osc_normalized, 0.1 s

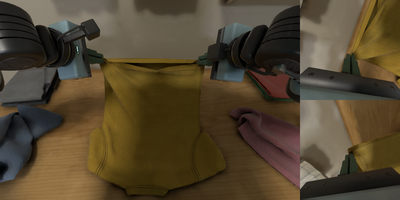R 588 -151 203, 78 25 -57, -61 12 -78, 2. L 592 145 207, 78 -25 -57, -61 -13 -78, 3. Base. Head 0 45. Camera 227 0 406, 71 0 -71, 0 -100 0

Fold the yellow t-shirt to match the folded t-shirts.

[0.099, 0.001, -0.077, -0.026, 0.015, -0.012, 0.99, 0.097, -0.003, -0.079, 0.025, 0.011, 0.013, 0.98, 0.000, 0.000, 0.000, 0.000, 0.000]
